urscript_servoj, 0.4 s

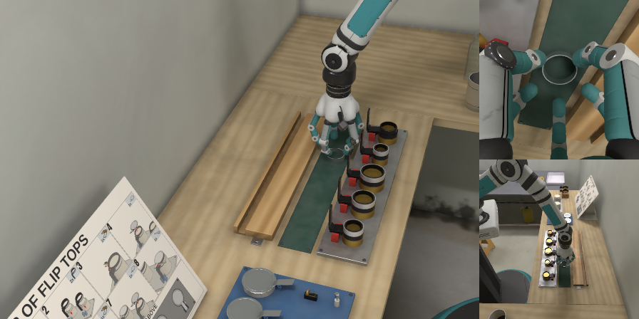R joints 28 50 102 0 29 24, 519 -247 847, -1 0 -100, 61 -79 -1, 58, tips 0 -37 147, 35 -12 146, 22 30 146, -22 30 147, -35 -11 147. Torso joints 769. Camera 690 1138 1834, 4 -80 -60, -100 -2 -4
servoj([0.4939, 0.8647, 1.7775, -0.0008, 0.5062, 0.4240])
rq_move(161)
set_thumb([0.000, -0.037, 0.147])
set_index([0.035, -0.012, 0.146])
set_middle([0.022, 0.030, 0.146])
set_ring([-0.022, 0.030, 0.147])
set_little([-0.035, -0.011, 0.147])
set_torso([0.769])

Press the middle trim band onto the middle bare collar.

servoj([0.4933, 0.9351, 1.7490, -0.0005, 0.4613, 0.4243])
rq_move(162)
set_thumb([0.000, -0.037, 0.146])
set_middle([0.022, 0.029, 0.147])
set_ring([-0.021, 0.030, 0.146])
